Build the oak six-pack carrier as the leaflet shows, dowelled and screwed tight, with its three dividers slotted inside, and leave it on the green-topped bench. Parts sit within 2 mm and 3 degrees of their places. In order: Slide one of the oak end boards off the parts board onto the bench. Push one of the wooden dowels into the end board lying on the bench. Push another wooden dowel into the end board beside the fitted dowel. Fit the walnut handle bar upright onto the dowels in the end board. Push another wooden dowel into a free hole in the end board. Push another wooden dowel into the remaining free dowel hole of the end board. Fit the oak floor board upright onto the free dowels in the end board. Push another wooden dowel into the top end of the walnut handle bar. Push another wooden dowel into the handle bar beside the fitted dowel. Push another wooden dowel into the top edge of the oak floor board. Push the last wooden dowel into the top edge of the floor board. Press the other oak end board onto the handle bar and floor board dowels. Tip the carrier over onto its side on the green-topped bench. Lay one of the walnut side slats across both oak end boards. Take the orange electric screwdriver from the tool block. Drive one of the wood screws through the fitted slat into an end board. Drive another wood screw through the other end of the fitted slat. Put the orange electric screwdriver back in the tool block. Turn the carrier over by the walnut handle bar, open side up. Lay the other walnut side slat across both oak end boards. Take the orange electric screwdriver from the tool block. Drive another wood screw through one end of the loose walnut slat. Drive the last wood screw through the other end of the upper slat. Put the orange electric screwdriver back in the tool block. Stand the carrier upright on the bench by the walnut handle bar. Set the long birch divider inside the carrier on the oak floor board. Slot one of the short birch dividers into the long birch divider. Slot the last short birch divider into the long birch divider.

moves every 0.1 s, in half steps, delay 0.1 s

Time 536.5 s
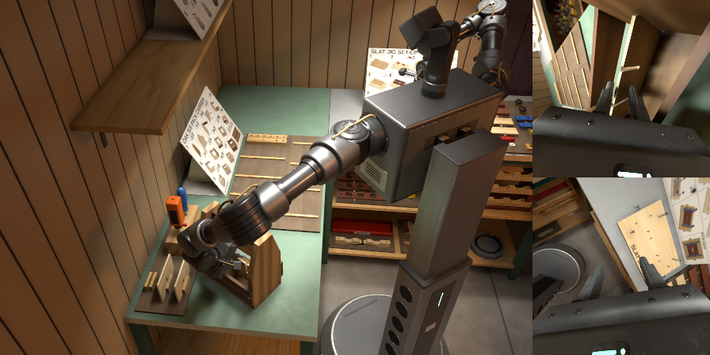C539 R637747659492594533537472589062e692655657 L467787496543574552453568444026e480687444

hold
L498494497
L497488495
L495486493
L495488493
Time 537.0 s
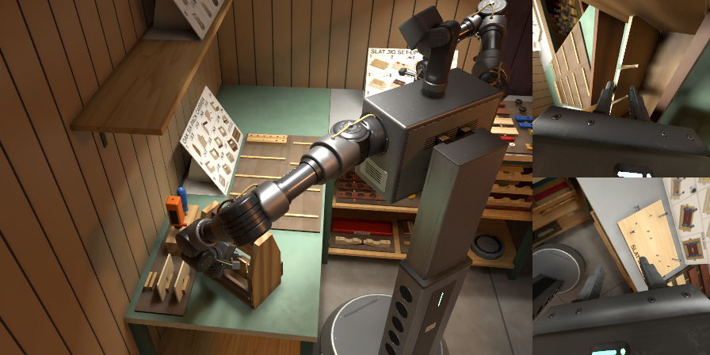C539 R637747659492594533537472589062e692655657 L466785495543574552453568444026e480686443

hold
L499496498
hold
hold
hold
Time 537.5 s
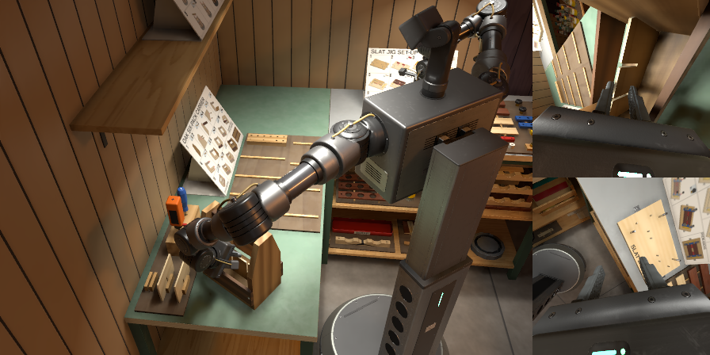C539 R637747659492594533537472589062e692655657 L465784494543574552453568444026e480686443

hold
hold
hold
hold
hold
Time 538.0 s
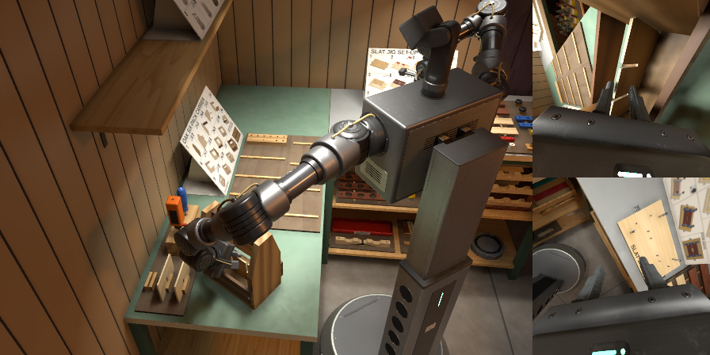C539 R637747659492594533537472589062e692655657 L465784494543574552453568444026e480686443

hold
hold
hold
hold
L494488492
L485474482
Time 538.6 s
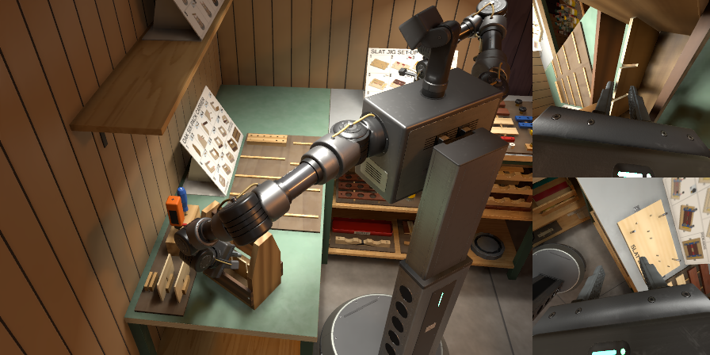C539 R637747659492594533537472589062e692655657 L465784494543574552453568444026e480685443

L475458471
L469452463500500500496
L461452454502506506500
L450460447502514516500
L449476448503520525500
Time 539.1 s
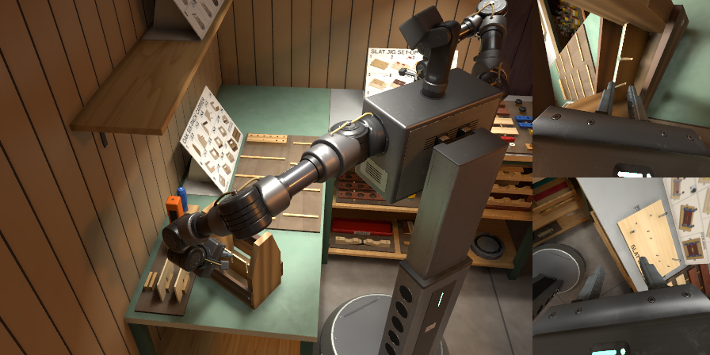C539 R637747659492594533537472589062e692655657 L457773484542575551448566446022e480679444

L448492451504526529500
L452502456503528532500
L452506460503528532500
L453508465500528532500
L455508471500528532500
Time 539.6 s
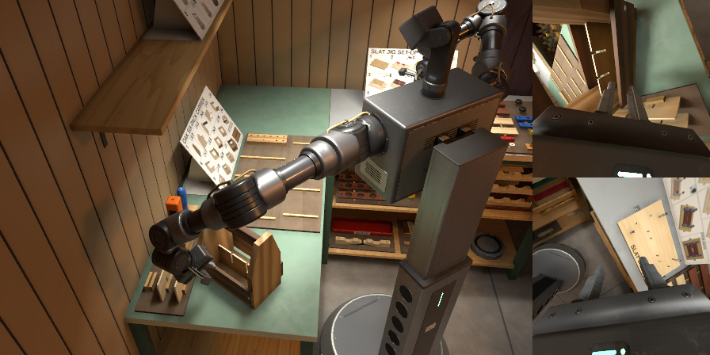C539 R637747659492594533537472589062e692655657 L446773475533583546425552460022e478676446

L453510479500528532500
L455512488499530530500
L457514494496530530500
L457516501496530530500
L456516507496530530500
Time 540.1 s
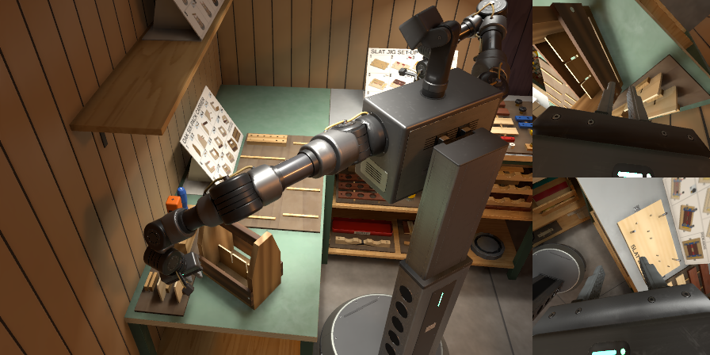C539 R637747659492594533537472589062e692655657 L435775471522590538407531481022e475675449

L456516511496532530500
L456516511495532531500
L458516513495530528500e493512507
L462514512496526525500
L470510509497520520500
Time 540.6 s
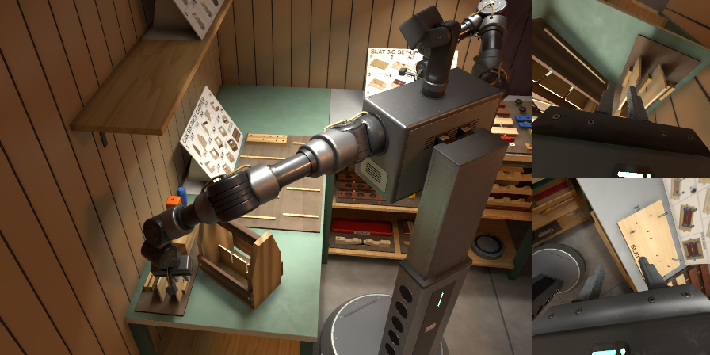C539 R637747659492594533537472589062e692655657 L424780474508595530400506508022e473677452

L482506503498512514500
L491502501499506506500
hold
hold
hold
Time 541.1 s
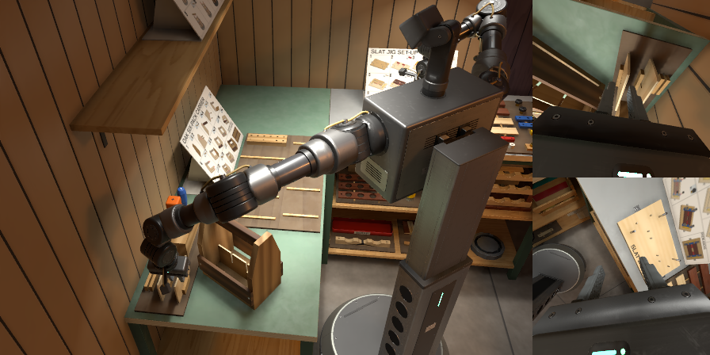C539 R637747659492594533537472589062e692655657 L421781474504596529401500513022e472677452

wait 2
L497506500
L493512500
L491522501
L493530500
L494532499
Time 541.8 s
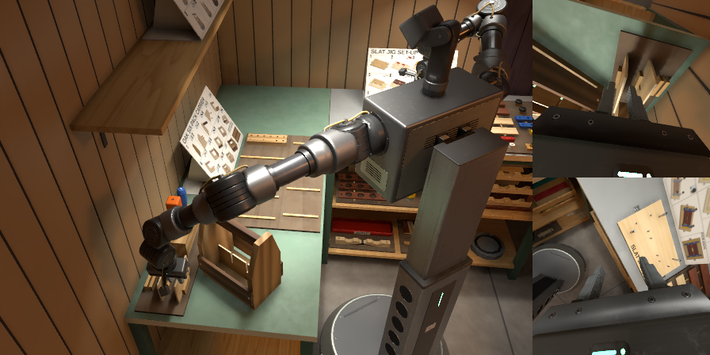C539 R637747659492594533537472589062e692655657 L420784474504596529401500513022e471679455

L498526501
L500514500
hold
L500500500500500503500
L500500500500500503478
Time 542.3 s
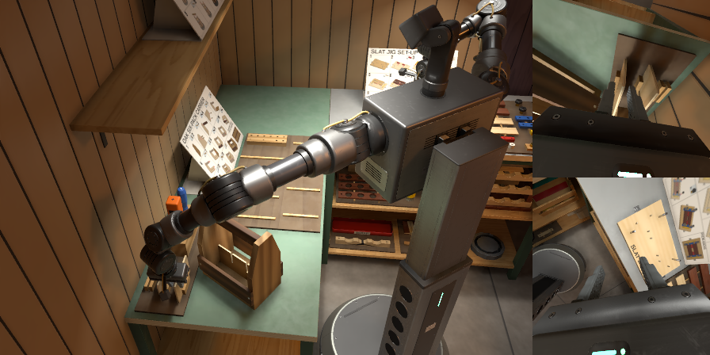C539 R637747659492594533537472589062e692655657 L420788474504596529401500513022e470681456

hold
hold
hold
hold
hold
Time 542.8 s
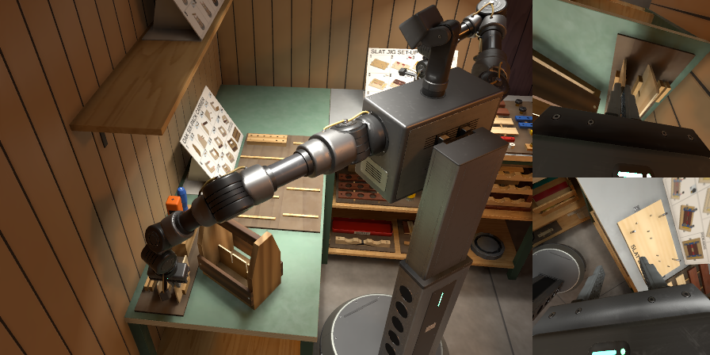C539 R637747659492594533537472589062e692655657 L419788474503596529401499513004e470681456

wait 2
L500484500
L502468499
L502446496500504500500
L505434489500512500500
L506434481499524498500
L508444473499534498500
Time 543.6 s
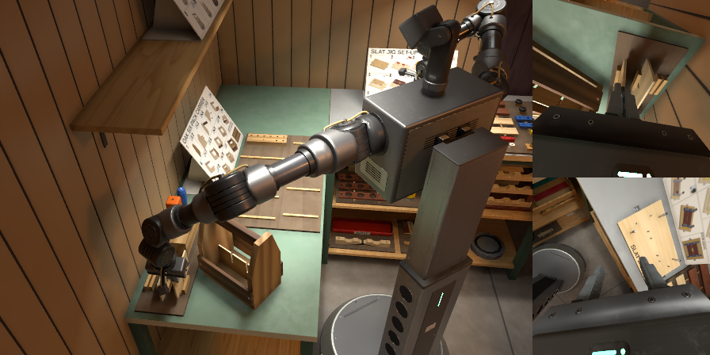C539 R637747659492594533537472589062e692655657 L420778473504596528402499518004e472675453

L509450471500540497500
L514452468502540499500
L532454465500540500500
L552456463500538500500
L577464467500532500500
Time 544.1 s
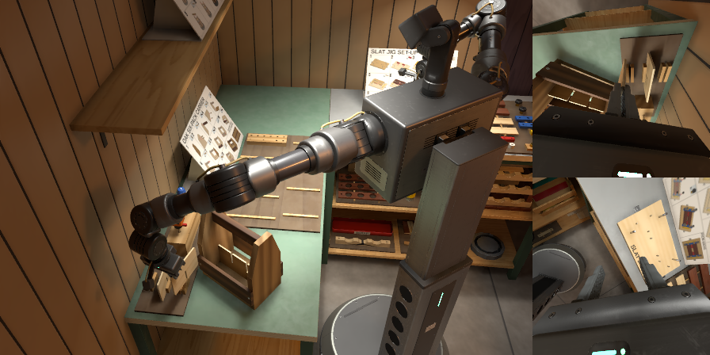C539 R636747659492594533537472589062e692655657 L424766465514596525413500548004e474667452

L594474470500524500500
L603484483500516500500
L599490499502512499500e565466447
L589494523502508499500e557480455
L579498540502506499500
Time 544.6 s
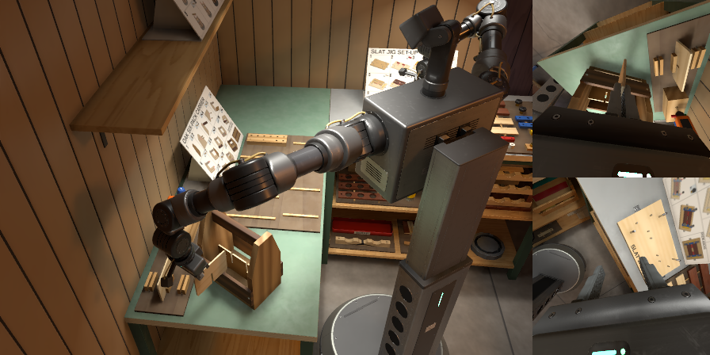C539 R637747659492594533537472589062e692655657 L444761461517596522421499562004e486658441

L567500553
L557502560
L552504564
L551504562
L543504550
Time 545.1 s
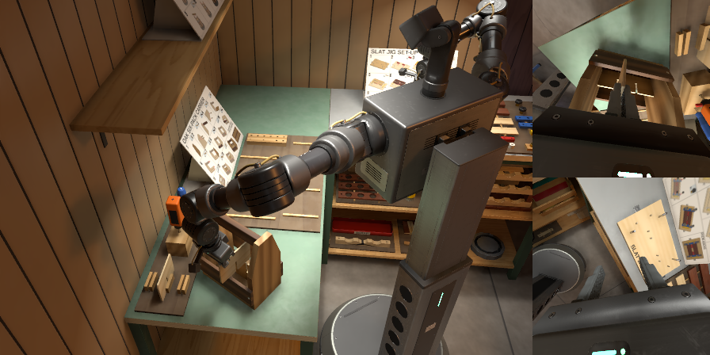C539 R637747659492594533537472589062e692655657 L461761475518596522423499564004e494656435

L532502539
L518500522
hold
hold
hold
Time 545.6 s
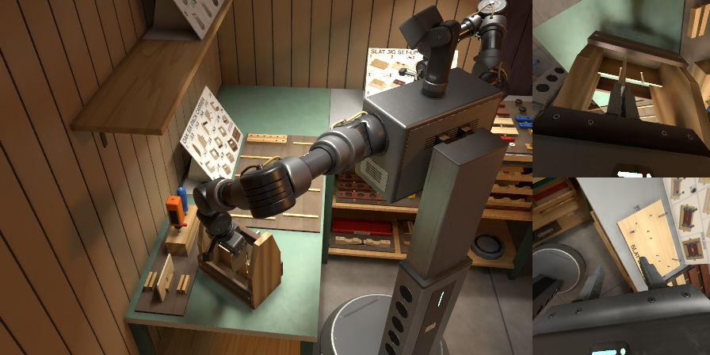C539 R637747659492594533537472589062e692655657 L467762481518596522423499564004e494657435

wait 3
L500502500
L499506498499500498500
L498508497
L498510497
L497512500
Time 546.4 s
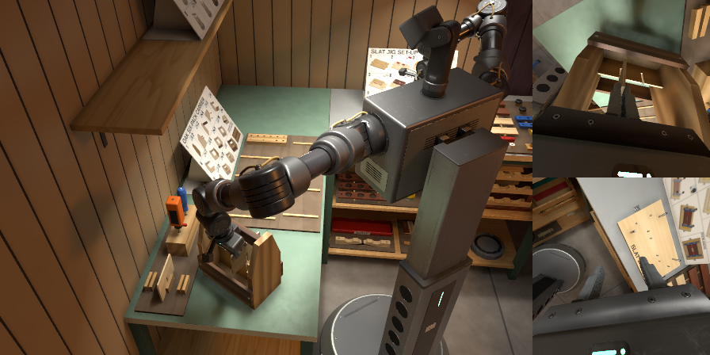C539 R637747659492594533537472589062e692655657 L467763481519596522423500564004e493657436

L498512501
L500512500
L502512499
L500512500
L500512500e496512501
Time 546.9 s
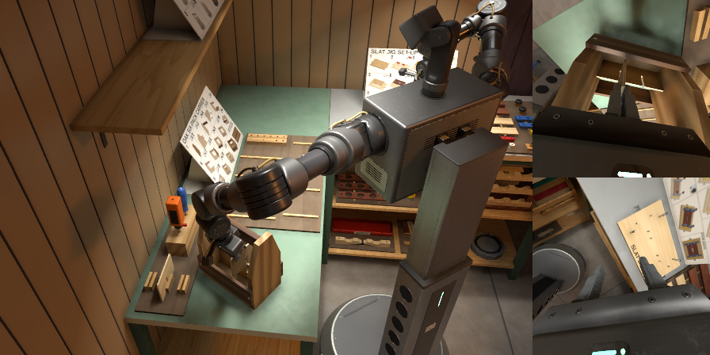C539 R637747659492594533537472589062e692655657 L466766481519596522423500564004e492659436

L500512500e496510501
L502512499e497510500
L501510502e497508500
L501512502
L500512500
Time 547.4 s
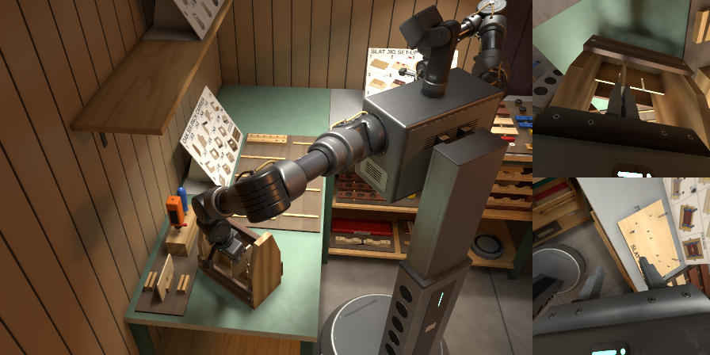C539 R637747659492594533537472589062e692655657 L466769481519596522423500564004e491661436

L500512500
L500510500
L500512500
L500512500
L500512500
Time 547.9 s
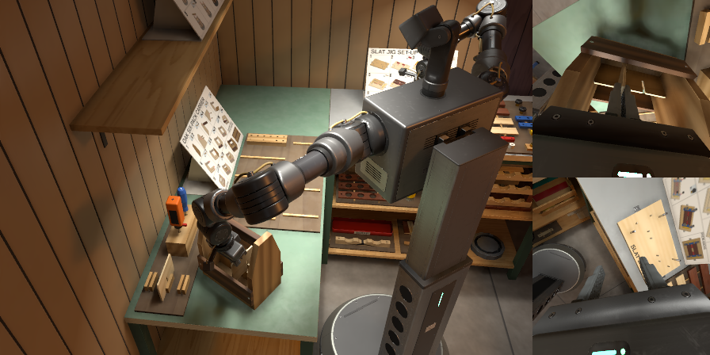C539 R637747659492594533537472589062e692655657 L466772481519596522423500564004e489663437

L500512500
L500512500
L500512500
L500512500
L502512499
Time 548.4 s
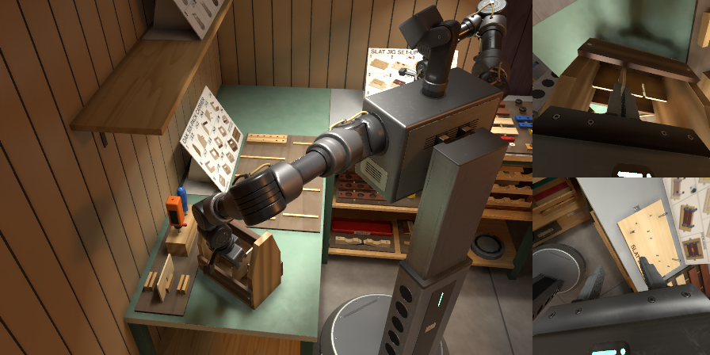C539 R637747659492594533537472589062e692655657 L466775481519596522423500564004e488664437

L502512499
L500510500
L500510500
L500512500
L500512500
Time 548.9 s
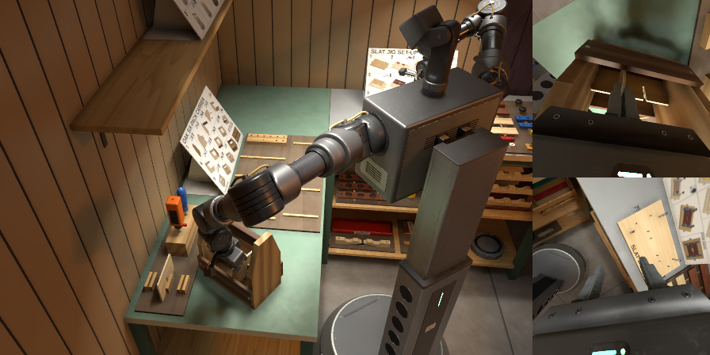C539 R637747659492594533537472589062e692655657 L466778481519596522423500564004e487666438

L500512500
L502512499
L502512499
L500512500
L500512500
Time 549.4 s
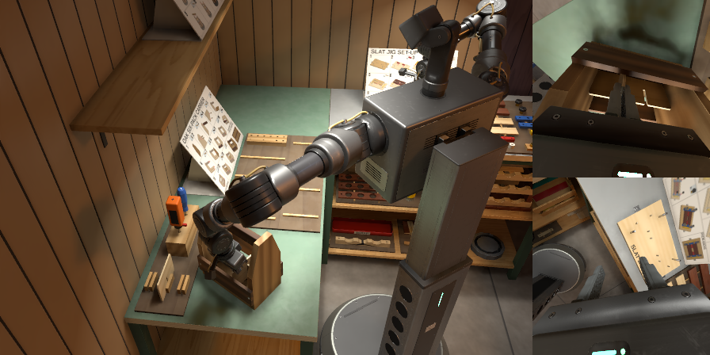C539 R637747659492594533537472589062e692655657 L467781481519596522423500564004e486667439

L500512500
L500512500
L501512502
L500512500
L500512500
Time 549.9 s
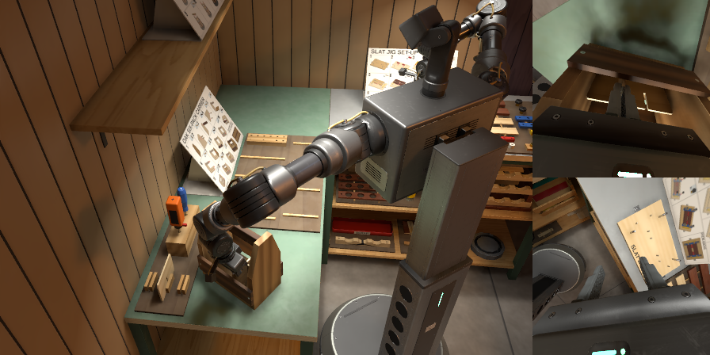C539 R637747659492594533537472589062e692655657 L466784481519596522423500564004e484668440

L500510500
L500510500
hold
hold
hold
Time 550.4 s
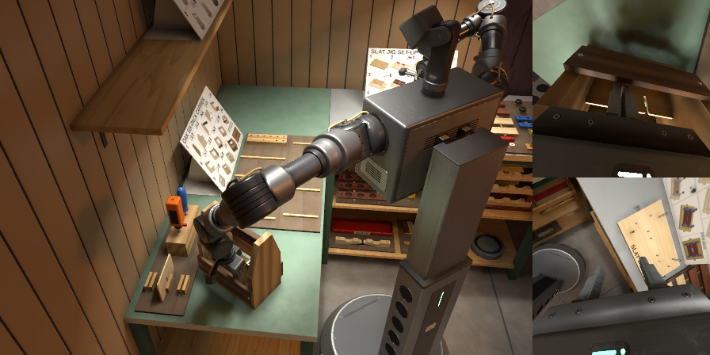C539 R637747659492594533537472589062e692655657 L467786481519596522423500564004e483669441

L500504500
hold
L500504500500500500516
L500502500
L500500500
L500498500
hold
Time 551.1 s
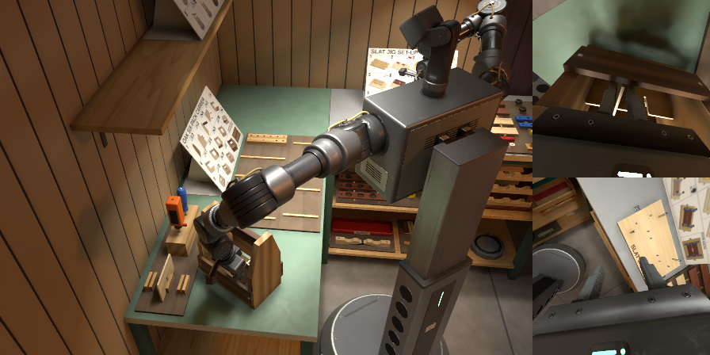C539 R637747659492594533537472589062e692655657 L466786481519596522423500564020e483669441

hold
L502496499
L498486497
L493472493
L488456489e520482486
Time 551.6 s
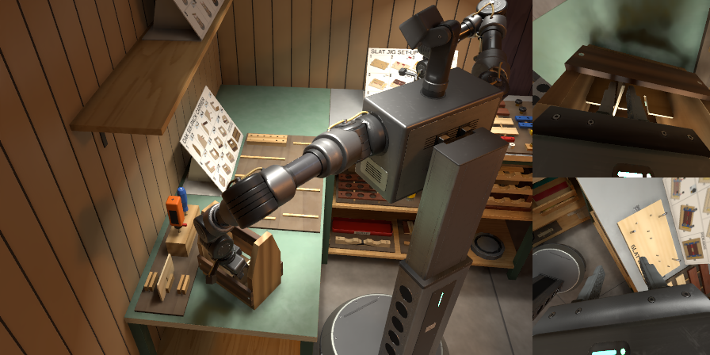C539 R637747659492594533537472589062e692655657 L466785481519596522423500564020e484669440

L480448482500498500503
L454454473500490500500
L427468463497480500500
L405484462499474498500
L396496463500470500500
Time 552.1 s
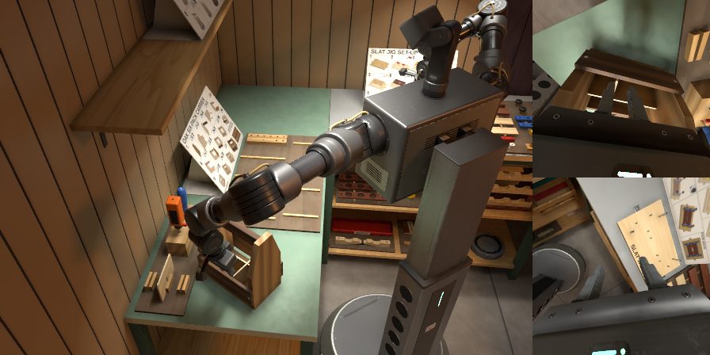C539 R637747659492594533537472589062e692655657 L458775475517596523419500559023e487664439

L398504474500472500500
L405506484498472501500
L414508497498476501500
L422510504498478501500
L431512510500480500500
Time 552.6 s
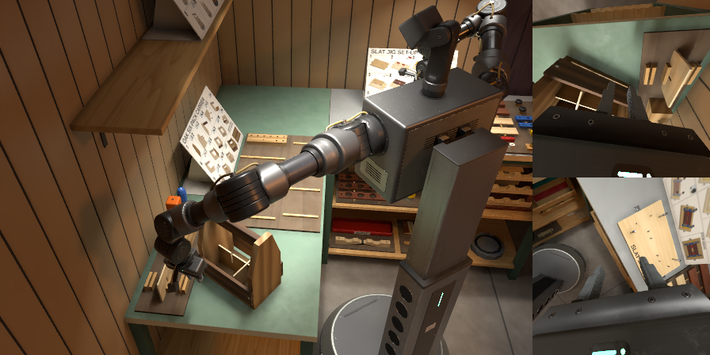C539 R637747659492594533537472589062e692655657 L435775470512596526408501539023e479670446

L435514512501480502500
L440514515501482502500
L440514515500482500500
L441512517500484500500
L441514517498484501500
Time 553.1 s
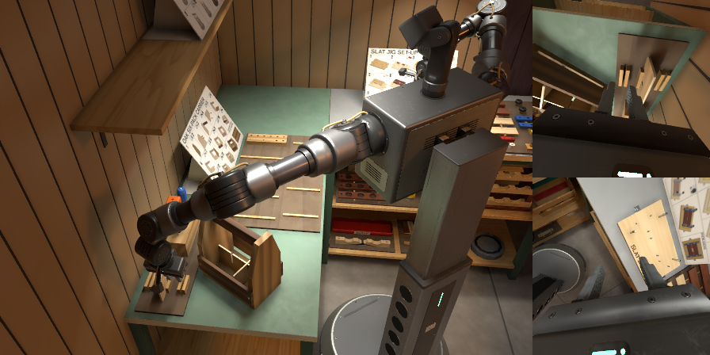C539 R637747659492594533537472589062e692655657 L419778473508596528403501524023e470677456

L449512514498486501500
L459510512500488500500
L476504505
hold
hold
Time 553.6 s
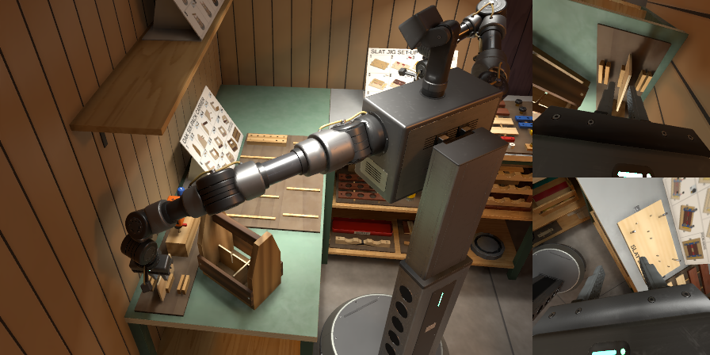C539 R636747659492594533537472589062e692655657 L408781476505596529401501514023e464685466

hold
hold
hold
hold
L494506502501500502500
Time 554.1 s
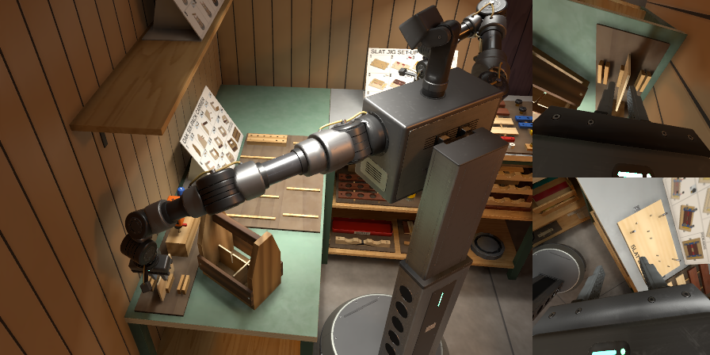C539 R637747659492594533537472589062e692655657 L408781476505596529401501514023e464684466

L490512502
L490524502
L491530501500498503500
L494532502
L498528501
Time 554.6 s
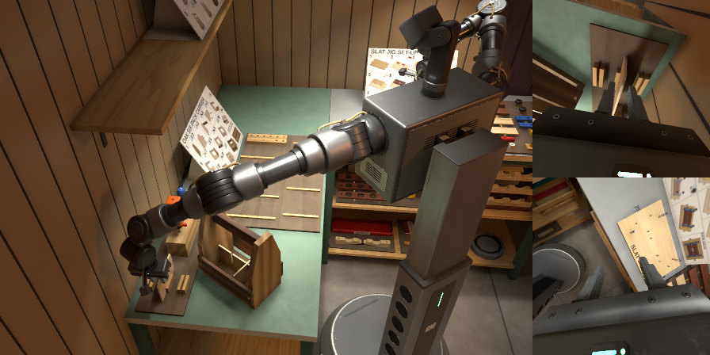C539 R637747659492594533537472589062e692655657 L406786476503596529401499513023e463687468

L500516500500500500500
L502506499
hold
L500500500500500500477
hold
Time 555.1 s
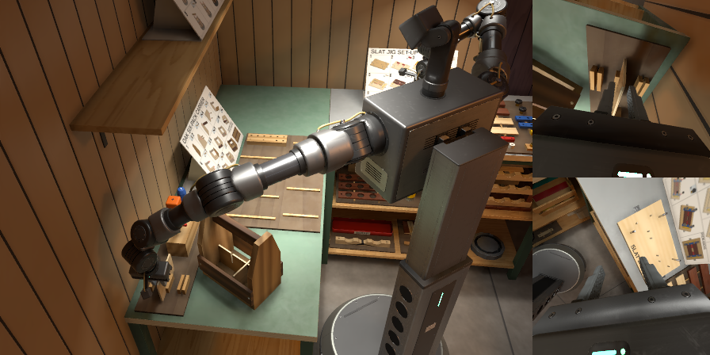C539 R637747659492594533537472589062e692655657 L406788476503596529401500513020e463688469

hold
hold
hold
hold
L500484500
L502466499
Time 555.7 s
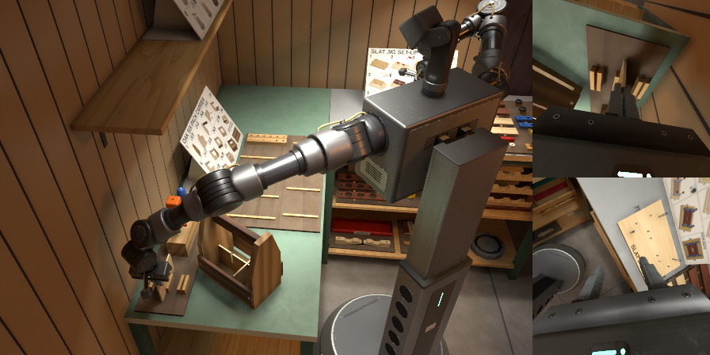C539 R637747659492594533537472589062e692655657 L406788476504596529401500513004e463688469

L507442495500506500500
L513432491500514500500
L527432483500526500500
L539440475500536500500
L546446472500542500500
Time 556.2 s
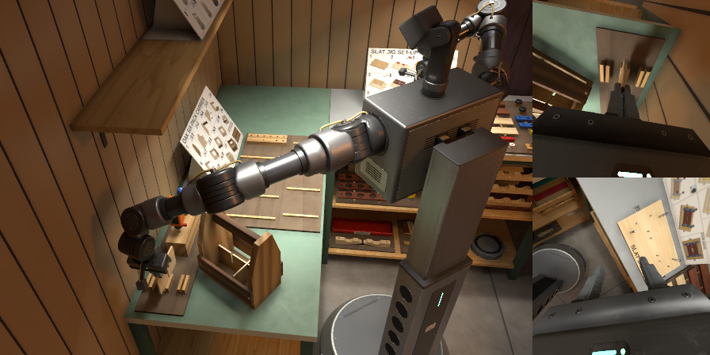C539 R637747659492594533537472589062e692655657 L410773473507596528404499527004e465682464

L551448471502544499500e514478475
L564452477500542497500
L579456484500540497500
L594464498500534500500
L598474514500526500500e565456422
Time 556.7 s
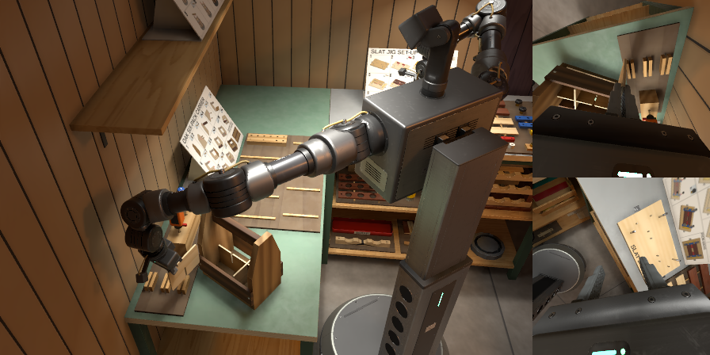C539 R636747659492594533537472589062e692655657 L426762468516596524418499558004e473674451

L592486533500516500500
L579494550502508499500
L565502562502504499500
L557504567
L554504567
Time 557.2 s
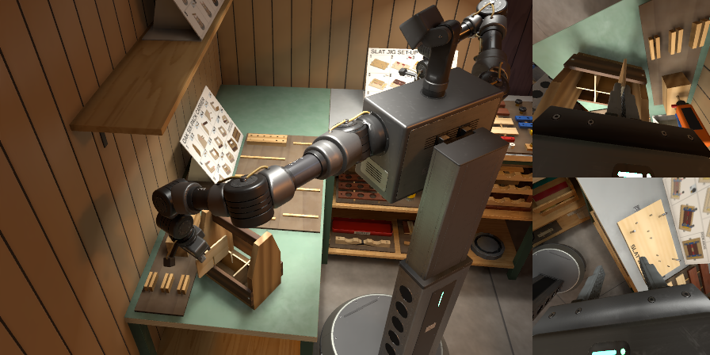C539 R637747659492594533537472589062e692655657 L444761480518596522423499564004e484670441

L553504565
L548502554
L536502541
L519500523
hold
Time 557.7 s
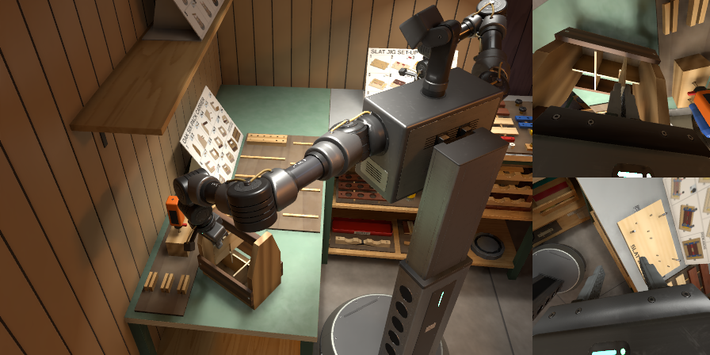C539 R637747659492594533537472589062e692655657 L454762491518596522423499564004e485671439

hold
hold
hold
hold
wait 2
L500502500
